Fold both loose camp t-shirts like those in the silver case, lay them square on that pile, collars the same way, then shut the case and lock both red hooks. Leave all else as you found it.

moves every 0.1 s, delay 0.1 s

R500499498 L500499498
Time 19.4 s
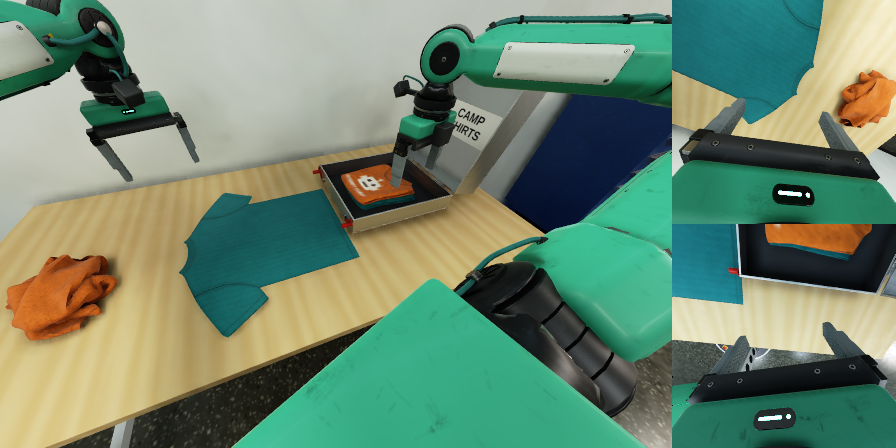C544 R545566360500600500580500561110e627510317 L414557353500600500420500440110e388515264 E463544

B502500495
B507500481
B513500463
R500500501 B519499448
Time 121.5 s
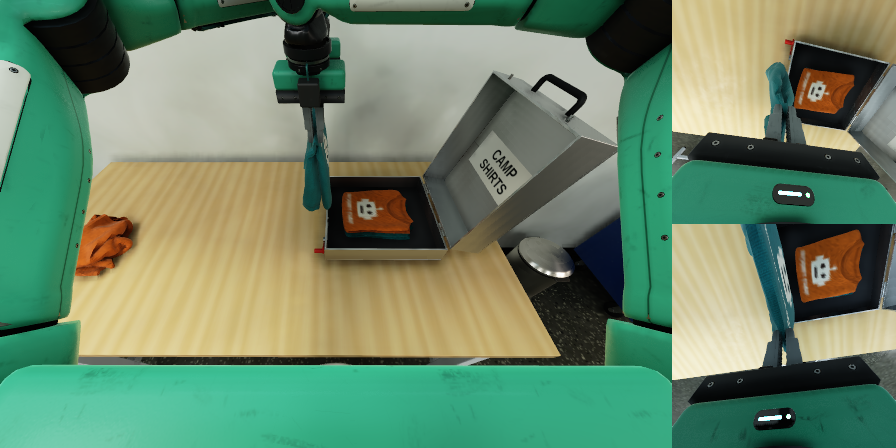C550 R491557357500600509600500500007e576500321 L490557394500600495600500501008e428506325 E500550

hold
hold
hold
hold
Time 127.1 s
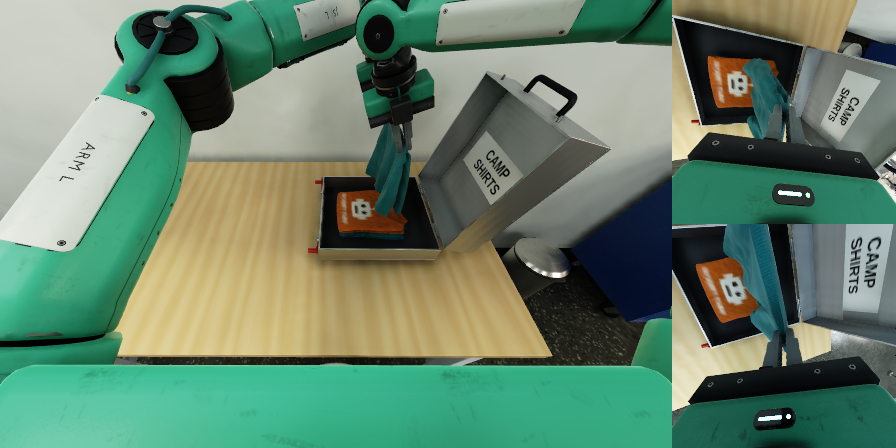C550 R539563358535593509593464500007e602499313 L539563395535593495593465500007e455519330 E500550

R525508498500500494500e510502496 L525508498500500494500
R525510498500500494500e510504497 L525509498500500494500
R525510499500500494500 L525511498500500494500
R524510499500500494500 L523511499501499494500
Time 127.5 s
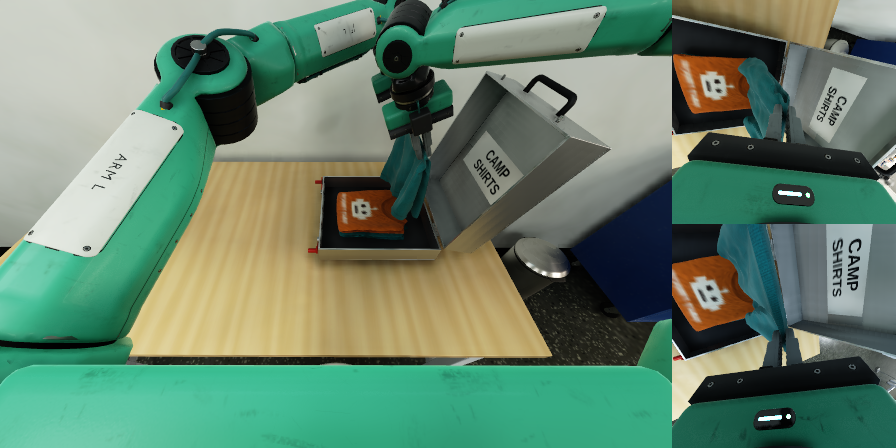C550 R550567358543590509590457500007e607500310 L550567395543590494590457500007e462524330 E500550

R520510498500500495500 L520510499501499495500
R516508498500500496500 L516508499501500496500
R512505498500500497500 L512505498500500497500
R509504499500500498500 L507503499500500498500
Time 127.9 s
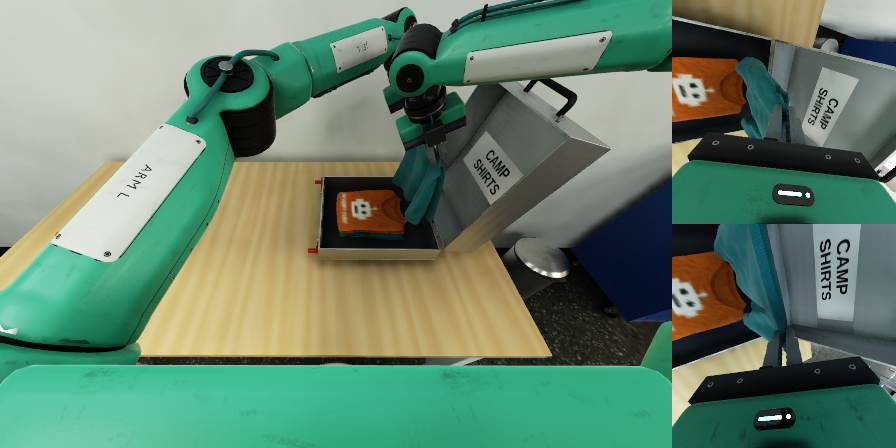C550 R559571358548587509587451500007e611502309 L559571396548587495587451500007e468529330 E500550

L503501498
R500500499500500499500 L500500498
hold
hold
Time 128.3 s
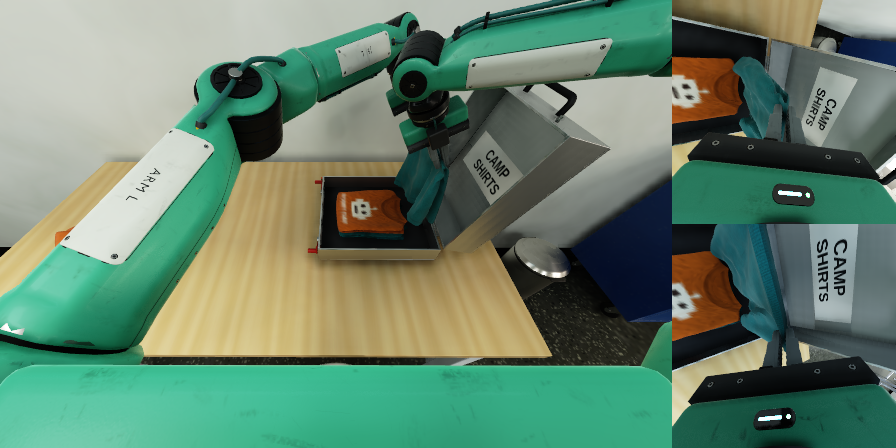C550 R561572358550586509587450500007e613502309 L561572396549587495587451500007e470531329 E500550

R499498498
hold
hold
R498498498 L497499498
hold
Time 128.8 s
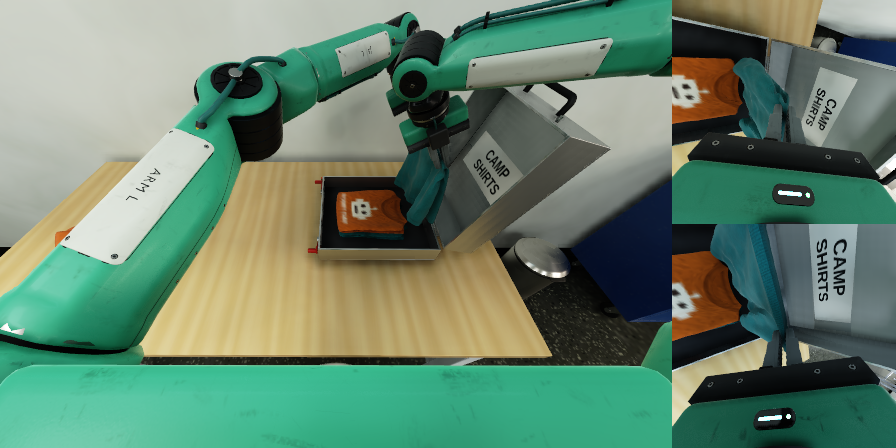C550 R561572358550586509587450500007e613502309 L561572396549587495587451500007e470531329 E500550

hold
L499498498
hold
hold
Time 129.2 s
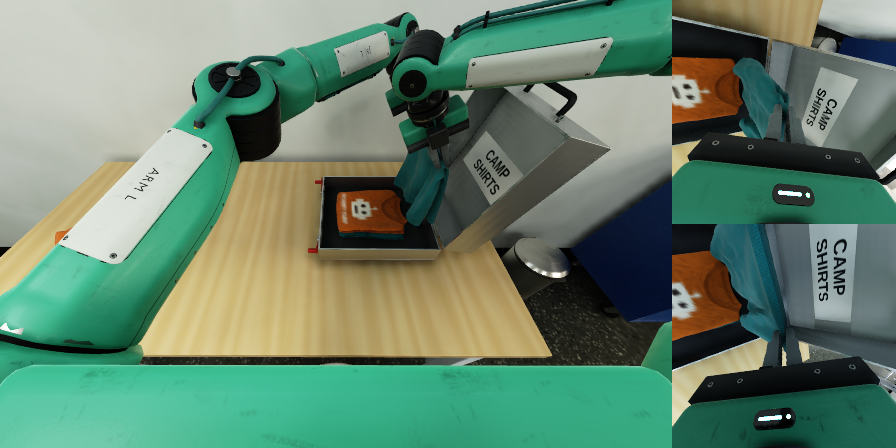C550 R560572358550586509587450500007e612502309 L560572395549587495587451500007e470531329 E500550

hold
hold
hold
hold
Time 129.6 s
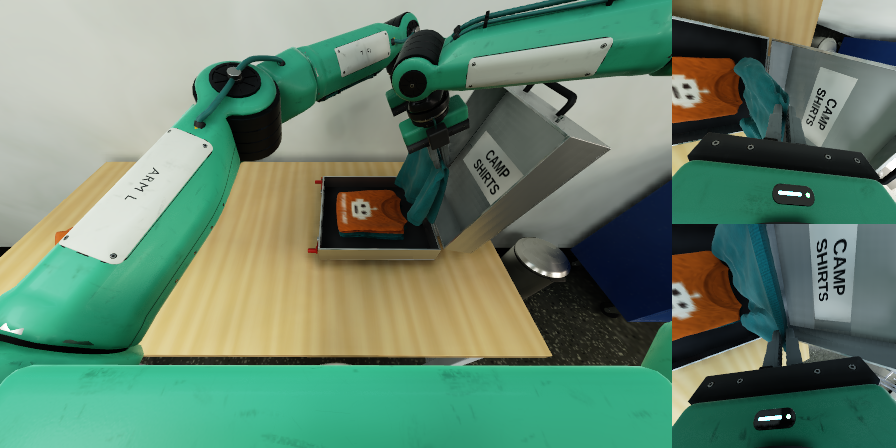C550 R560572358550586509587450500007e612502309 L560572395549587495587451500007e470531329 E500550

hold
hold
hold
hold
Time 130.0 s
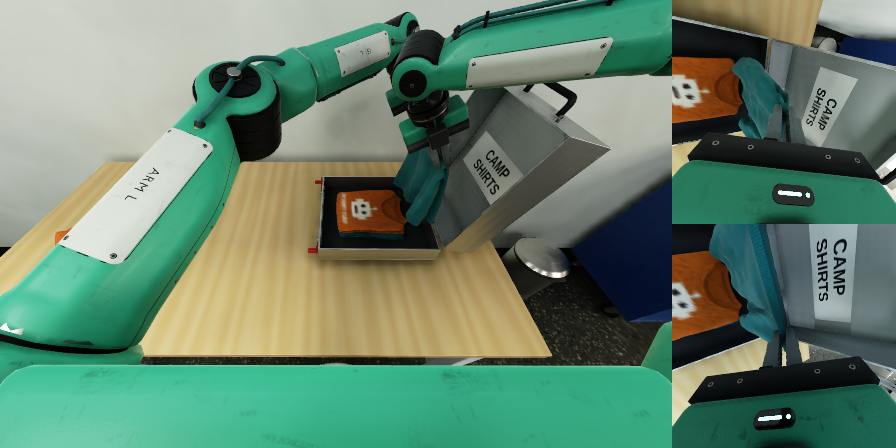C550 R560572358550586509587450500007e612502309 L560572395549587495587451500007e470531329 E500550

hold
hold
R499499499
R500502499 L500502498500500499500
R501506499 L501505498
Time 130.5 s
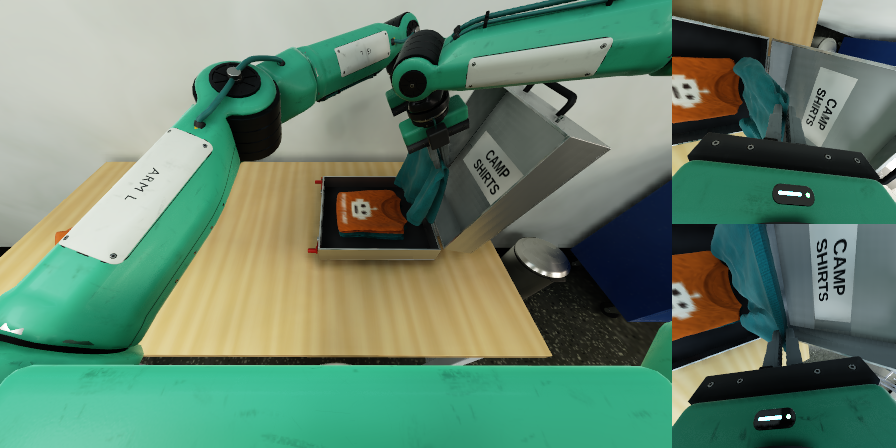C550 R560572358550586509587450500007e612502309 L560572395549587495587451500007e470531329 E500550

R503510499 L502510498
R503514499499501499500e499505504 L502513498
R501518499e497506506 L500518498
R497521499500500500500e496509509 L497520499
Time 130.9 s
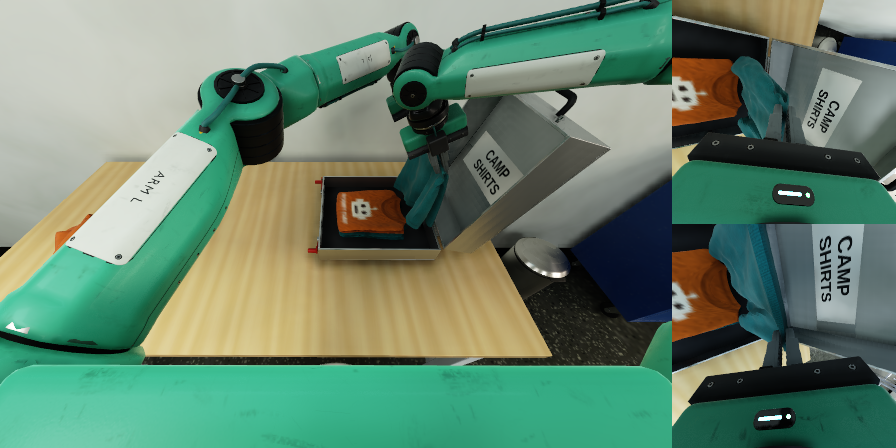C550 R562576358550586508587450500007e613504310 L562576395550587495587450500007e470533330 E500550

R493521499 L492521499
R489519499 L489519498
R483515499 L483515498
R478510499 L477510499
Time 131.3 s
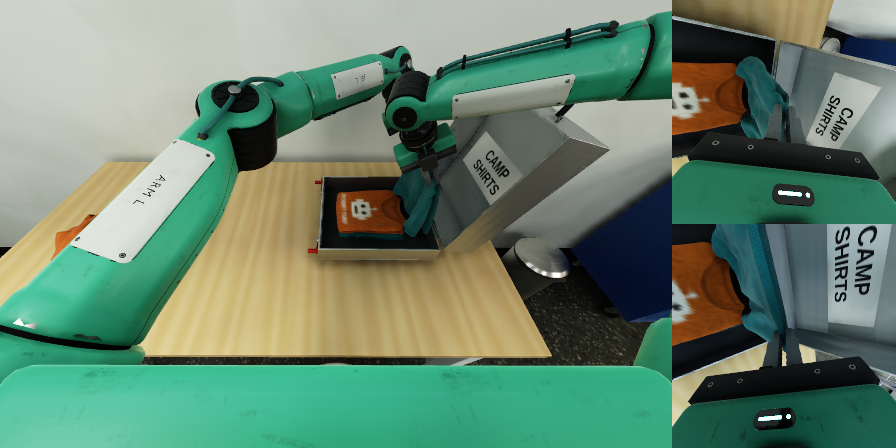C550 R559586358550586508587450500007e611508313 L560586395550586495587450500007e465537332 E500550

R474507499 L473508499
R473508499 L473507498e475498504
R475510499e476504513 L476509498
R478512499500500499500 L478511499500500499500
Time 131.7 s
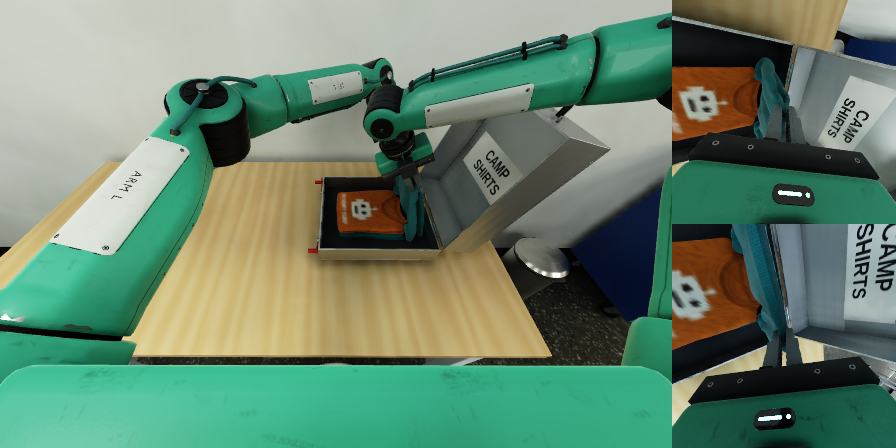C550 R550590358550586508587450500007e603510319 L550590395550586495586450500007e454536334 E500550

R479513499 L479514499
R480514499500500499500 L479515499500500499500
R481516499500500498500 L480516499500500498500
R481517499 L481516499
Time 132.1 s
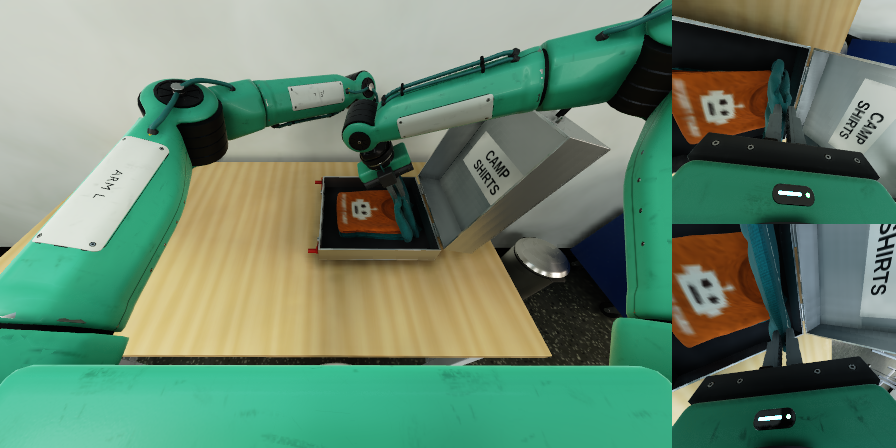C550 R541596358551586508586449500007e594512324 L541596395551586495586449500007e444538335 E500550

R481517499500500498500 L481517499500500498500
R481516499501500498500 L481517499500500498500
R481517499 L480517498500500498500
R481516499500500498500e476511508 L480515499
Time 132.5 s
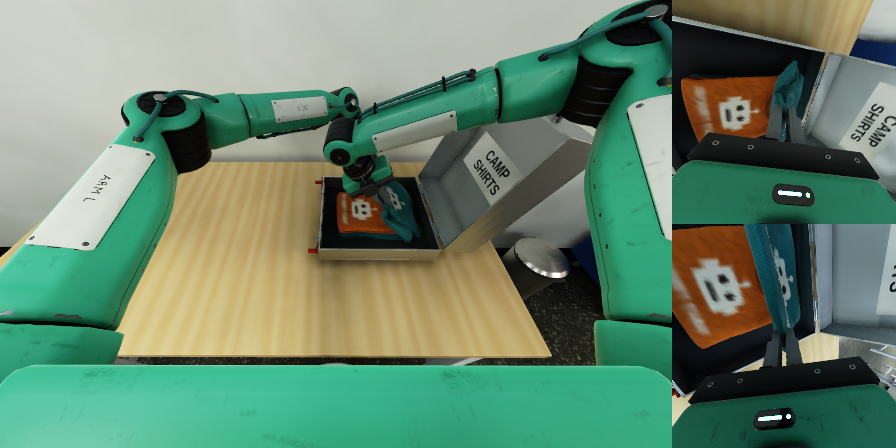C550 R533604358553584508584446500007e584517328 L533604395553584495584446500007e435542336 E500550

R480515498e474512508 L480515499500500499500
R480514499e476512507 L480515499
R480514499500500499500 L480514499500500498500
R480514499 L480513498
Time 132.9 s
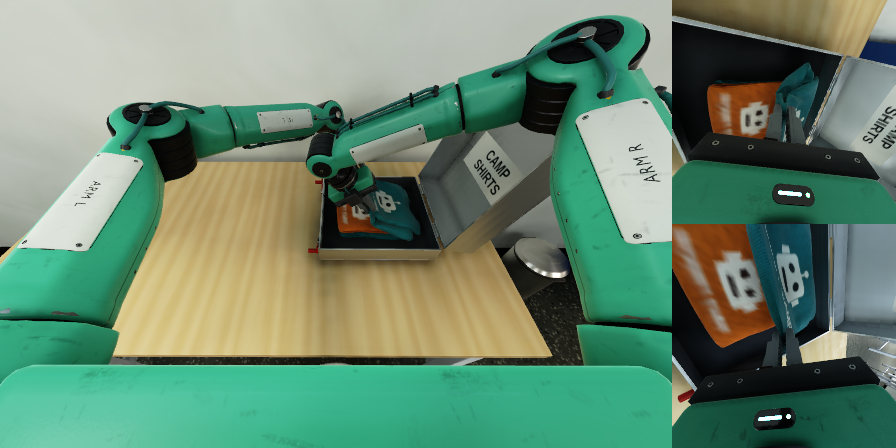C550 R525611358555583508583445500007e575521331 L525611395555583495584445500007e428546335 E500550

R479514499 L479513499
R480514499501499499500 L480513499500500499500
R480513499 L480513499
R481512499500500499500 L480512499500500499500
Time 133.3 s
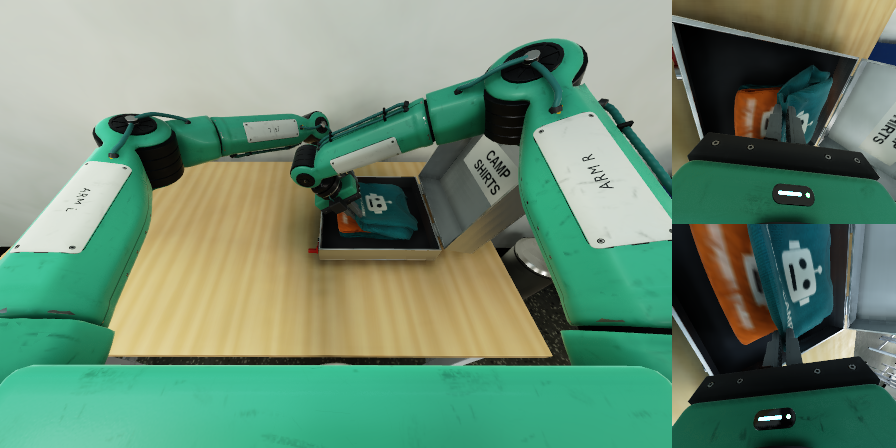C550 R516617358556582508583444500007e565527333 L516617395556582495583443500007e420549334 E500550

R483510499 L483511498
R486509499 L486509499
R490506499 L490506499
R493504499 L492504499
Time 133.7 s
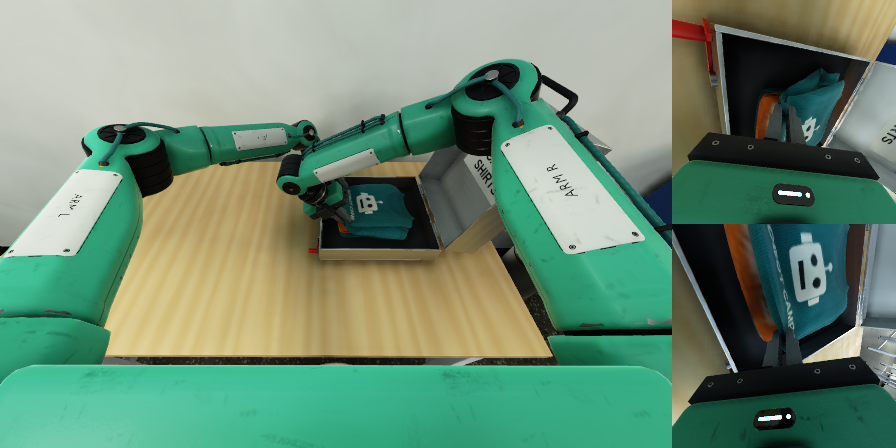C550 R509622358557582508582443500007e558532334 L509622395557582495582443500007e415553333 E500550

hold
R499500499
hold
hold
hold
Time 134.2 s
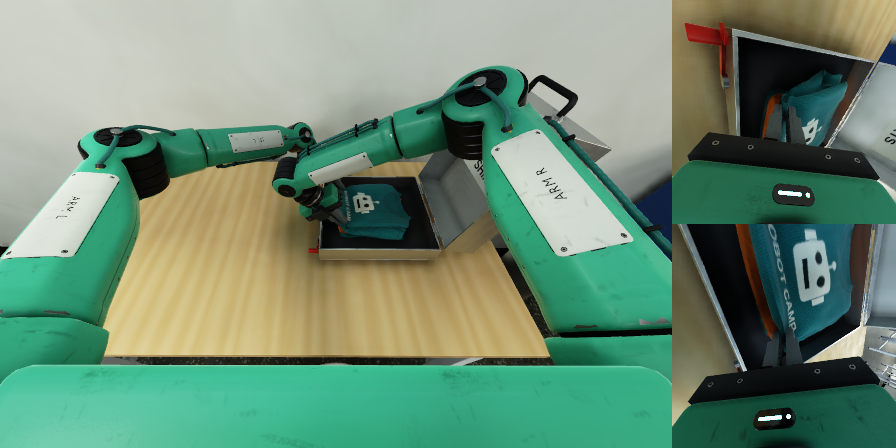C550 R507623358557582508582443500007e555534334 L507623395557582495582443500008e413553333 E500550

R501499499
R502500500 L502500499
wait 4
R499499499501500499500 L499499500
R498499499e493499499 L497500500
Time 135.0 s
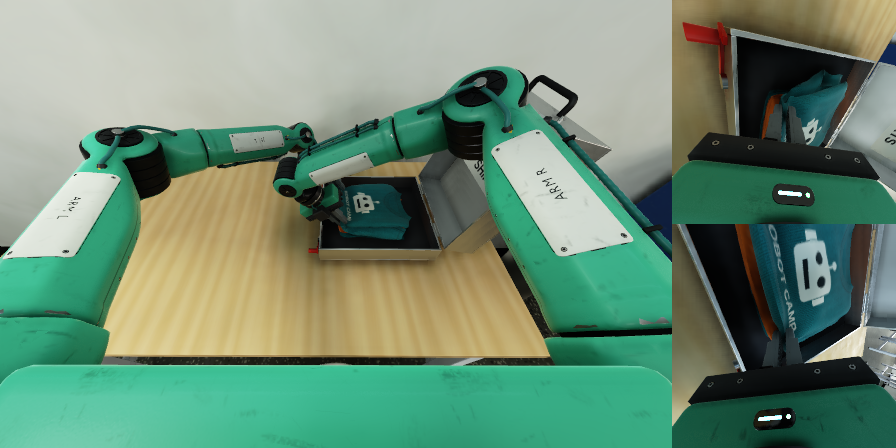C550 R507624358557582508582443500007e556534335 L507623395557582495582443500007e413554333 E500550

R497500498 L496500500
R496499498 L496500499
L497499499
hold
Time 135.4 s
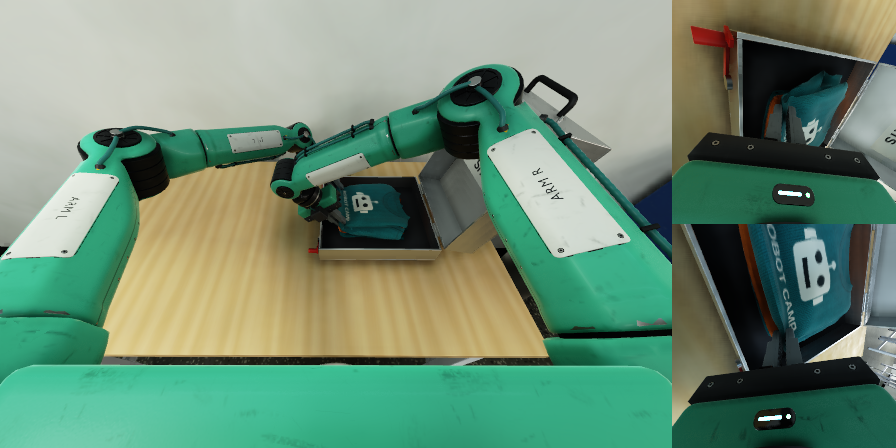C550 R506624358558581509582442500007e554533334 L506624395557582495582443500008e412554333 E500550

hold
hold
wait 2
R501500499500500500517 L500500499501500500516
hold
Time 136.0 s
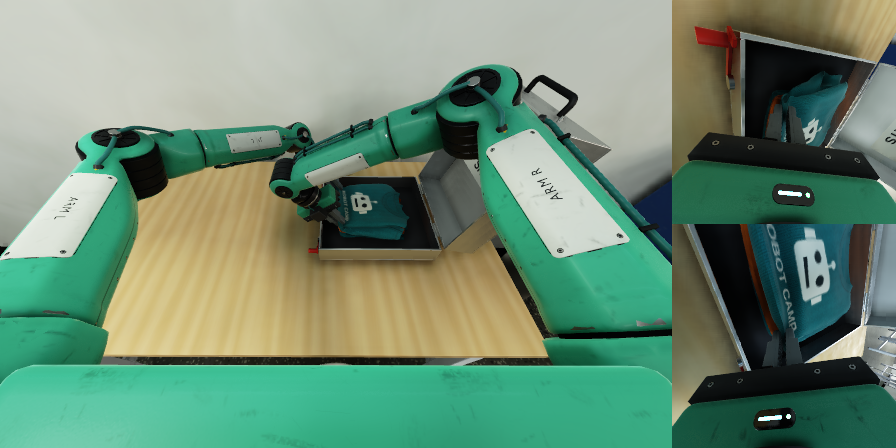C550 R505624358558581509582442500007e553533334 L505624395557582495582443500008e412554332 E500550

hold
hold
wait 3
R496495499 L497495499
R491490499 L492490499
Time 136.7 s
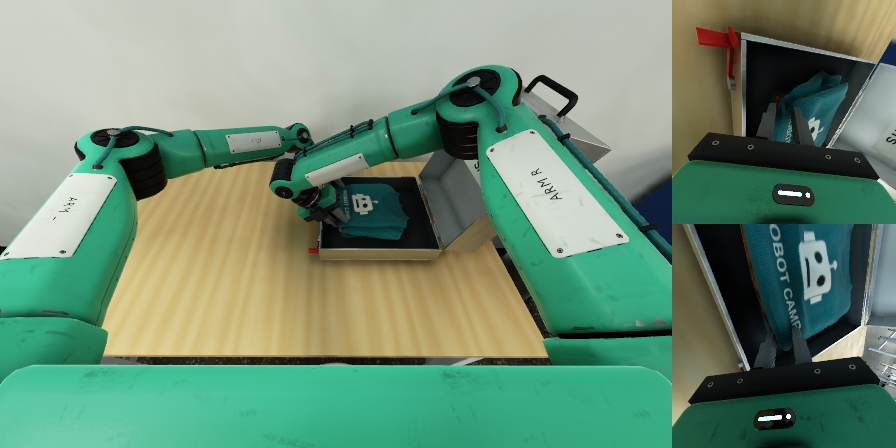C550 R506624358558581509582442500024e553533334 L505624395557582495582443500024e412554332 E500550

R487484499 L488484499
R487481499500500501500 L488481498499500500500
R488479498500500503500 L489479500499500502500
R491478497500500506500 L490478501500500506500
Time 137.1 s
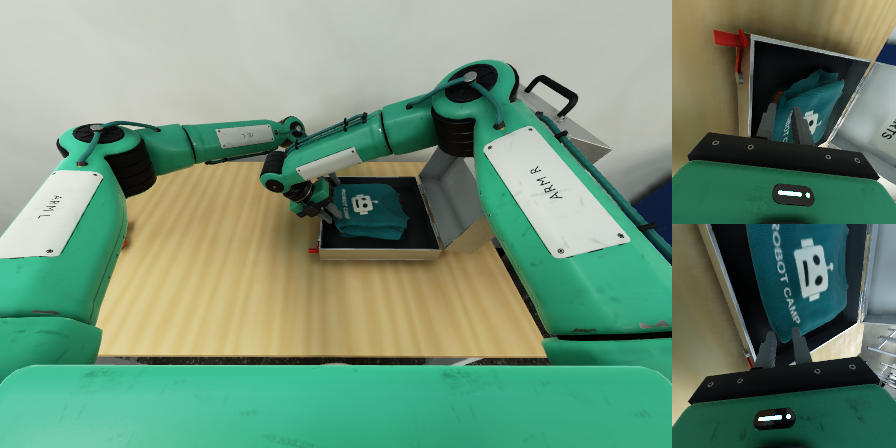C550 R501618358557582509582443500024e551531333 L501618395558582495582442500024e408551331 E500550

R493476495500500510500e514485498 L493476503500500510500
R494476494501500512500 L495475503500500513500
R496479494501500512500 L497478503500500512500
R498484495500500511500 L498483503500500511500
